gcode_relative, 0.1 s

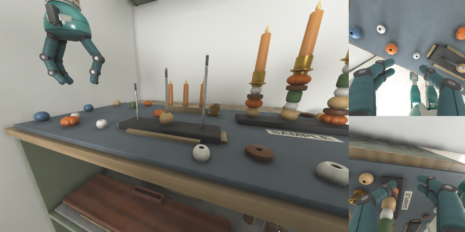R 382 -483 91, -2 19 -98, -98 21 6, 43, tips 0 -31 146, 12 29 147, -12 30 147. L 514 214 146, 0 0 -100, 0 -100 0, 52, tips 0 35 146, 12 -34 147, -12 -34 147. Base. Head -4 16. Camera 186 -7 132, 96 -7 -27, -7 -100 0

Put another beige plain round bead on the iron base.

T1 G91 G1 X21.7 Y-3.0 Z-0.9 A0.9 B0.5 C8.1 S42.7
T2 G91 G1 X1.3 Y13.0 Z-13.7
